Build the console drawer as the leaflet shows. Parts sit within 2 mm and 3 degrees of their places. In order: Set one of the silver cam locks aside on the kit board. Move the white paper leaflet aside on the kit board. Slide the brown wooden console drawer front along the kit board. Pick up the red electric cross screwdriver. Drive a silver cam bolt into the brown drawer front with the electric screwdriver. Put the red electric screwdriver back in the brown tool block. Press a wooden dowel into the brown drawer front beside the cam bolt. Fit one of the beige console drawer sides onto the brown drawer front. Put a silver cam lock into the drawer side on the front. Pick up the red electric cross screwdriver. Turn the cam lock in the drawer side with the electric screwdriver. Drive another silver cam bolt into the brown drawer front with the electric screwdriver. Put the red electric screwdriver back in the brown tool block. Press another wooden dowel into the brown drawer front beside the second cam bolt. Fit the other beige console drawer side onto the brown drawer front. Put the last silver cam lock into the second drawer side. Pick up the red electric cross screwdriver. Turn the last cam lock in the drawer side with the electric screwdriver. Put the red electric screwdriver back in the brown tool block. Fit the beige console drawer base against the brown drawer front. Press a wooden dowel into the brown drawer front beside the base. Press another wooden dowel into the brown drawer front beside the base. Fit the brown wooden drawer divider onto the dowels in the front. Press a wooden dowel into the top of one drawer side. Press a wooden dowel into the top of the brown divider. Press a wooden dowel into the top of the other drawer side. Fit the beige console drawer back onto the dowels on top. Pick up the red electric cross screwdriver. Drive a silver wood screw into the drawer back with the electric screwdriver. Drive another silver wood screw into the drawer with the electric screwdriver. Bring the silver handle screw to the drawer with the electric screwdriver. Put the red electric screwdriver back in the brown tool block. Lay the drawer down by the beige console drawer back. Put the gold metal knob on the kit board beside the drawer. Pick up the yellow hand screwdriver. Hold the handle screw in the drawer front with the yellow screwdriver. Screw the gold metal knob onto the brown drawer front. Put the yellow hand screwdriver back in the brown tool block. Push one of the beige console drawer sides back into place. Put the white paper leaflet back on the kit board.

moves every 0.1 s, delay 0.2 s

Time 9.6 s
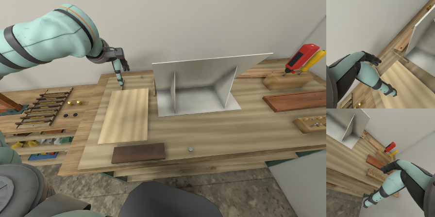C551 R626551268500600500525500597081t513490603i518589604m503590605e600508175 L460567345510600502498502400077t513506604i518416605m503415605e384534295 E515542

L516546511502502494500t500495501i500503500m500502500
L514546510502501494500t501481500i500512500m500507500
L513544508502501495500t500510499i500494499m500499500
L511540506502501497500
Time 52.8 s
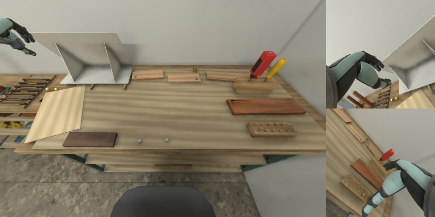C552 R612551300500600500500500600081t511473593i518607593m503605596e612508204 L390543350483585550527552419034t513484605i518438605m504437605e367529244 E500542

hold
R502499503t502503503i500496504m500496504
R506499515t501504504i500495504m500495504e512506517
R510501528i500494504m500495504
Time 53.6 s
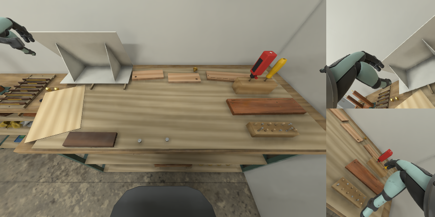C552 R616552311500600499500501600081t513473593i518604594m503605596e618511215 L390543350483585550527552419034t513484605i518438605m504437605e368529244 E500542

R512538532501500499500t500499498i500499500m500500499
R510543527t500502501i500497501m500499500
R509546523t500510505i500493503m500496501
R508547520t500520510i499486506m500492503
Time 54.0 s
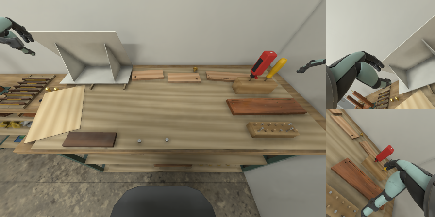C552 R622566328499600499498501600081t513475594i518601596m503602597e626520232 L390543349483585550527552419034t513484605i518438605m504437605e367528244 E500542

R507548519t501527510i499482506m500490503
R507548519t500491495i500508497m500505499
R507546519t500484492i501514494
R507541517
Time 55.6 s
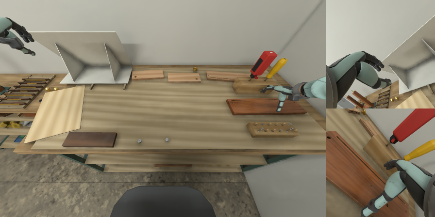C552 R630610347500600500498500600081t513475595i518603595m503604597e630548253 L390543349483585550527552419034t513484605i518438605m504437605e367528244 E500542

R500510499501501499500e499504504
Re499501503
R499498499500500500500
hold
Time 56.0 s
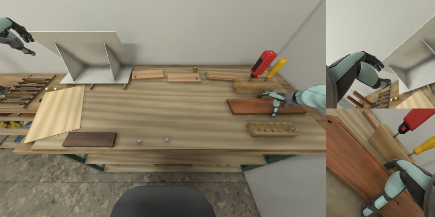C552 R630618347500600500498500600081t513475595i518603595m503604597e629549254 L390543349483585550527552419034t513484605i518438605m504437605e367528243 E500542

hold
hold
R500498499
R500497498
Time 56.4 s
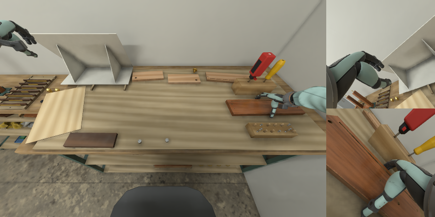C552 R630619347500600500498500600081t513475595i518603595m503604597e629550255 L390544350483585550527552419034t513484605i518438605m504437605e367529244 E500542

R500496498
hold
hold
hold
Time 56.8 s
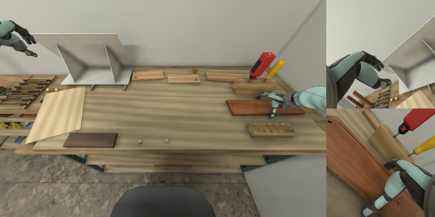C552 R630618347500600500498500600081t513475595i518603595m503604597e629550254 L390544350483585550527552419034t513484605i518438605m504437605e367529244 E500542

Rt500504503i500496503m500494504
Rt500511506i500490507m500489507
Rt500511507i500489508m500487508
Ri500488507m500487505
Rt500499499i500494502m500497500
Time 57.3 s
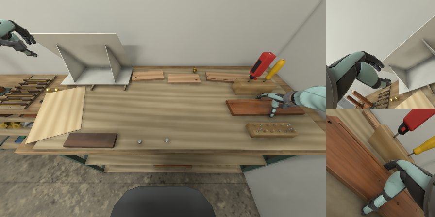C552 R630618347500600500498500600081t513480598i518598600m503597602e629550254 L390544350483585550527552419034t513484605i518438605m504437605e367529244 E500542

Rt501500499
Rt501501499
Rt500508503i500491504m500494502
Rt500510504
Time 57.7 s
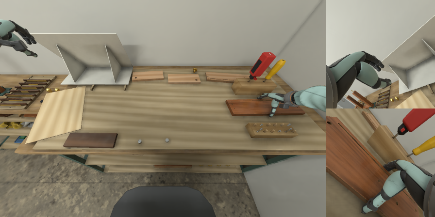C552 R630618347500600500498500600081t513481599i518592602m503592603e629550254 L390544350483585550527552419034t513484605i518438605m504437605e367529244 E500542

hold
hold
R494500498m500497501
R486499497
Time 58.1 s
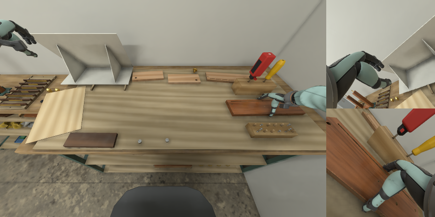C552 R630618347500600501498499600081t513483600i518593603m503590604e630550255 L390544350483585550528552419034t513484605i518438605m504437605e367529244 E500542

R474499496
R464500496t503508503i501489504
R458500495
R456500495t506510503i501488504m501495501
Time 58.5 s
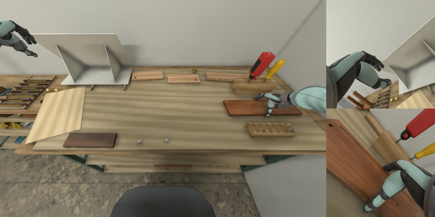C552 R621617346500600501499499600081t509484600i517593602m503591605e629548254 L390544350483585550527552419034t513484605i518438605m504437605e367529244 E500542

R456501495
R456501494t506511503i501487504m501494501
R456501494t505511503i501485505m500493501
R456500494
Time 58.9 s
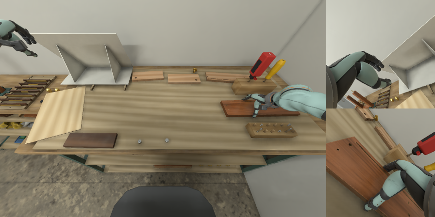C552 R606617345501600501499499600081t510486601i516594602m503592605e629548255 L390544350483585550527552419034t513484605i518438605m504437605e367529244 E500542

R455500494t505513503i501483505m500491501
R455501495
R456501495t504515503i501481505m501491501
R456501495499500500500t505516503
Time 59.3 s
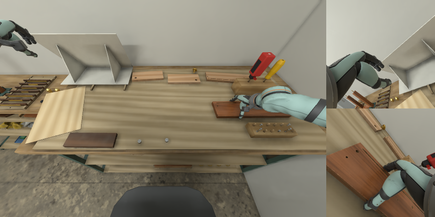C552 R586617343500600501499499600081t511486601i516593602m502591605e627553260 L390544350483585550527552419034t513484605i518438605m504437605e367529245 E500542

R456500494t505517504i502480506m501490501
R455500494t504518504
R456501495t503519504i501478506m501489501
R457501495t502521504
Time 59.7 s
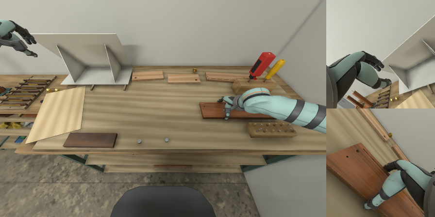C552 R569617341501600501499499600081t513486601i517594602m502591605e623559268 L390544350483585550527552419034t513484605i518438605m504437605e367529244 E500542

R457501494499500500500t501523504i501477506
R457501494e479513528
R457501494t501525504i501477506m501489501
R457501494
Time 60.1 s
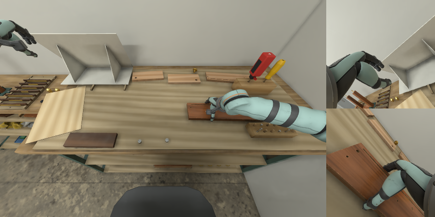C552 R554617339501600501500499600081t513486601i516593603m502590605e618564275 L390544350483585550527552419034t513484605i518438605m504437605e367529244 E500542

R456501494
R457501494
R457501494
R457501494
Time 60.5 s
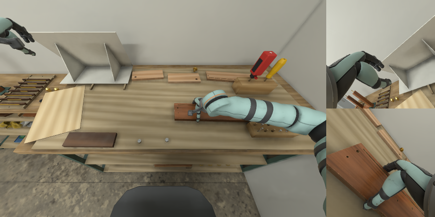C552 R536616337501600501500499600081t512486602i516594602m502591605e608568286 L390543349483585550527552419034t513484605i518438605m504437605e367529244 E500542

R457502494
R457502494
R456502494
R456502494
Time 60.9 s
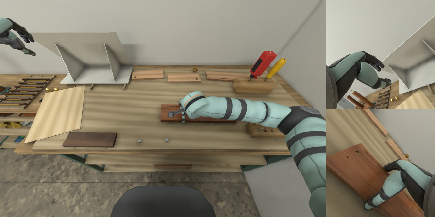C552 R517616335501600501500499600081t510487602i516594602m502591604e590572297 L390543349483585550527552419034t513484605i518438605m504437605e367529244 E500542

R457502494499500500500
R457502494
R458502493
R458502493t505524503i501475506m501487501
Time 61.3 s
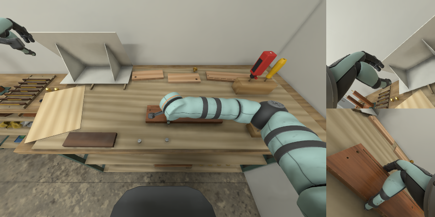C552 R499616334500600501500499600081t510487602i516594602m502591604e573574303 L390543349483585550527552419034t513484605i518438605m504437605e367529244 E500542

R457502493
R457502493
R459502494
R463502494t505521503i501474507m501485502e464497498
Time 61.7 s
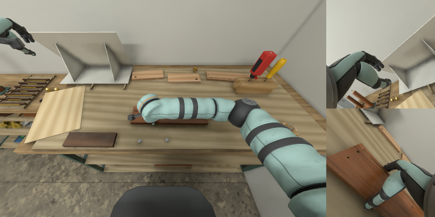C552 R484616332501600501500499600081t510488602i516595602m502592604e560575304 L390543349483585550527552419034t513484605i518438605m504437605e367529244 E500542

R471502495
R481502496t506521503i501472507
R491502497
hold
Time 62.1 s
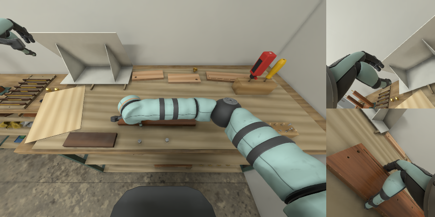C552 R470616331501600501500499600081t510488602i516595602m502592604e545573304 L390543350483585550528552419034t513484605i518438605m504437605e368529244 E500542

hold
hold
R500499499500500500500
hold
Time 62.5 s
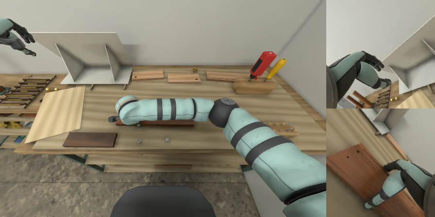C552 R470616331500600501500499600081t511487602i517595602m502592604e545573304 L390543350483585550527552419034t513484605i518438605m504437605e367529244 E500542

hold
R501499499t501522503
hold
R501498499500500500500
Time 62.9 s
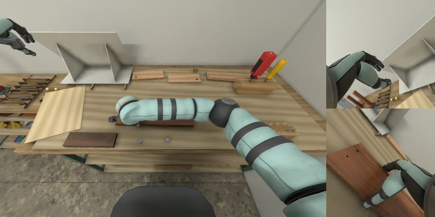C552 R470616331500600501499499600081t514487602i518594602m503592605e545573304 L390544349483585550528552419034t513484605i518438605m504437605e368529244 E500542

Rt498522503m500487501
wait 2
Rt498516503i500480506m500490501
Rt499505502i500493503m500497501
Rt500499500i500501500m500501500
Ri500502499m500502499
Rt501501500i500503498m500503498
Rt500501500i500503498m500503498
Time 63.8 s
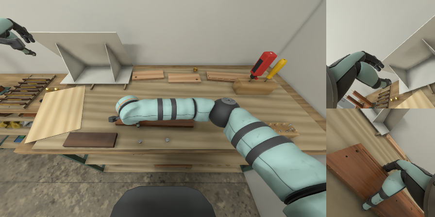C552 R470616331500600501499499600081t514482601i518594602m503592605e546573304 L390544349483585550528552419034t513484605i518438605m504437605e368529244 E500542

Rt500498499i500506496m500506497
Rt499497498i500507495m500504498
Rt498498498i500507494m501501499
Rt498501500i500501499m501498501
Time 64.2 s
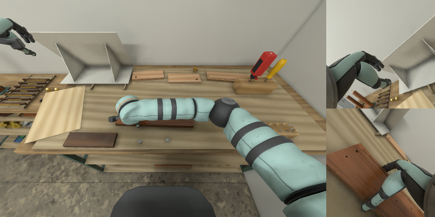C552 R470616331500600501499499600081t515481600i518597601m503597602e546573304 L390544349483585550528552419034t513484605i518438605m504437605e368529244 E500542

Rt499503501i500496501
Ri500495503
hold
hold
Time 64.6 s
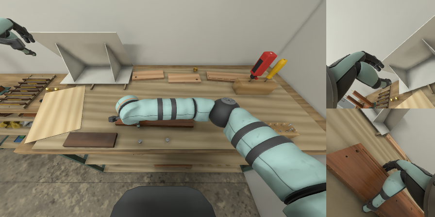C552 R470616330500600501499499600081t513483600i518597600m504596602e545573304 L390544349483585550528552419034t513484605i518438605m504437605e368529244 E500542

R500493498499501500500t501501500
R499486497
R499480497499501501500t500501500
R500478498t499500500
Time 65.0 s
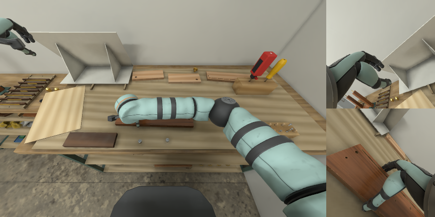C552 R470613330500600500500500600081t514484600i518595601m504595603e545572304 L390544349483585550528552419034t513484605i518438605m504437605e368529244 E500542

R501485499
R501493499
hold
hold
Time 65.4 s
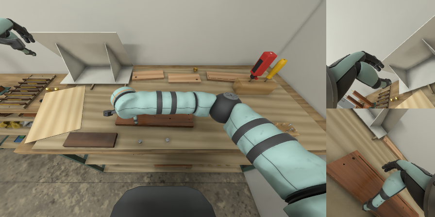C552 R469607330500600499501501600081t513484600i518595601m504595603e545569305 L390544349483585550528552419034t513484605i518438605m504437605e368529244 E500542

hold
hold
R501499498
hold
R501499499
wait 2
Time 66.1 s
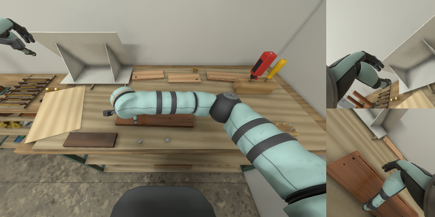C552 R469607330500600499501501600081t513484600i518595601m504595603e545569305 L390544349483585550528552419034t513484605i518438605m504437605e368529244 E500542

hold
Ri500499501
Rt500502502i500497502m500498501
Rt500504503i500495503m500496502
Rt500505502i500495502m500495502
Rt500504502m500496502
hold
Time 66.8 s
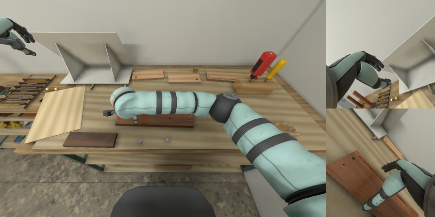C552 R469607330500600499501501600081t513485602i518593603m504594603e545569305 L390544349483585550528552419034t513484605i518438605m504437605e368529244 E500542

hold
hold
R514494503t500503501i500493502m500497500
R528489508t500508502i500491502m500492500
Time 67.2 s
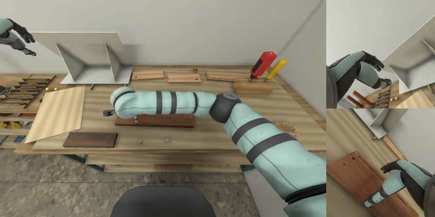C552 R469607330500600499501501600081t513489603i518590604m504590605e545569305 L390544349483585550528552419034t513484605i518438605m504437605e368529244 E500542

R539486511t500509501i500492501m500488500
R546484514i500495500m500495500
R549483515t500504500i500497500m500495500
R548482515t500501500i501500500m500499500
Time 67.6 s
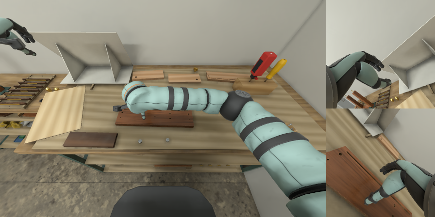C552 R482603334499600500501500600071t513497605i517581606m504581605e560567306 L391544349483585550527552419034t513484605i518438605m504437605e368529244 E500542

R548482515t500507501i500496501m500496500
R549483515t500502500i500499500m500499500
R549482515t500507500i500496500m500498500
R549482515t501515500i500490500m500495500e535496487
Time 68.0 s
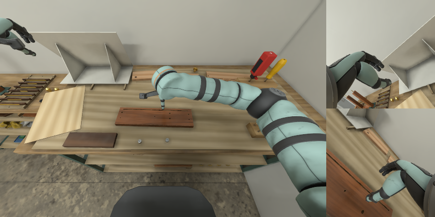C552 R501597340499600500501500600066t513500605i518579606m504578605e574564305 L390544349483585550527552419034t513484605i518438605m504437605e368528243 E500542

R549482515t500501500i500501500m500499500e533497486
R548483515t500494500m500502500
R548483515t499490499i500506499m500503500
R549482515
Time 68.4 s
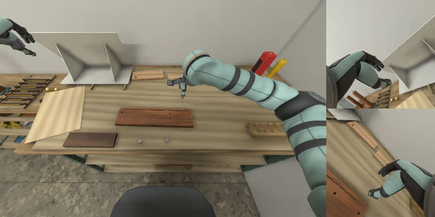C552 R522589347499600499501501600050t513511605i518572606m504575605e591562299 L390544349483585550527552419034t513484605i518438605m504437605e368528243 E500542

R549483515
R549483515
R548482515
R548482515
